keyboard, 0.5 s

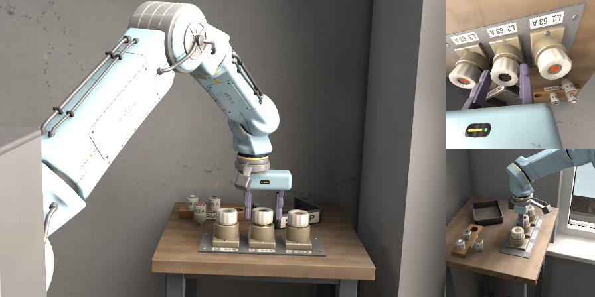R 64 346 1132, 1 100 0, -100 1 1, 50. Camera 414, 0 19 98, 100 -2 0

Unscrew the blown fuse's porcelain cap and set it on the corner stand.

> d14 w20 i1 e63
